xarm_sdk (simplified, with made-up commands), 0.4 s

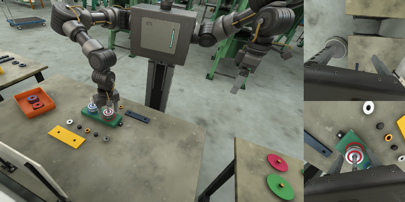R 525 -126 61, 0 0 -100, 80 -60 0, 69. L 440 389 338, 0 0 -100, 96 -28 0, 110. Base. Camera 981 189 612, -74 -16 -65, -29 95 10
right.set_servo_cartesian([525.0, -126.5, 60.8, 179.9, -0.2, 53.1])
right.set_gripper_position(531)
left.set_servo_cartesian([440.4, 389.1, 338.1, -179.9, 0.0, 73.9])
left.set_gripper_position(850)
base.move(0.0, 0.0, 0.0)

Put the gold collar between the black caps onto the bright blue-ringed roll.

right.set_servo_cartesian([525.4, -126.3, 127.9, 180.0, -0.1, 53.2])
left.set_servo_cartesian([440.3, 389.1, 338.1, -179.9, 0.0, 73.9])
